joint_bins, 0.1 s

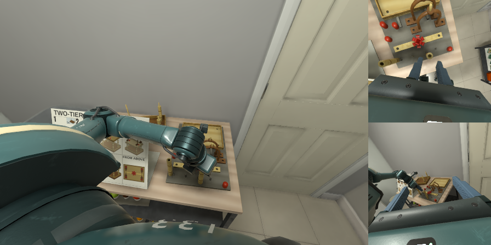R joints 1 27 37 133 -70 83 -27, 343 -233 1201, 45 89 -7, 88 -45 -12, 110. L joints 53 49 -72 138 -134 95 77, 358 154 975, 36 -2 -93, -6 -100 0, 35. Torso joints 474. Base. Head 34 40. Camera 99 48 1411, 63 43 -65, 56 -83 0

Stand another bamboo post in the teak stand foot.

128 128 128 128 128 128 128 255 127 128 127 127 126 126 127 80 128 128 128 128 128 128
